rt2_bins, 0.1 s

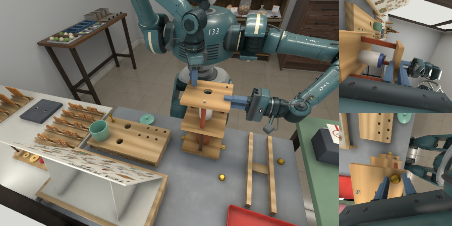R 289 21 1040, 0 0 -100, -93 -36 0, 35. L 357 157 1018, -1 -100 0, 0 0 100, 12. Base. Camera 851 144 1418, -66 -28 -69, -32 94 -7

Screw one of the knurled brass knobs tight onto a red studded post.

0 128 128 128 128 128 164 175 128 128 128 128 128 128 255 128 128 128
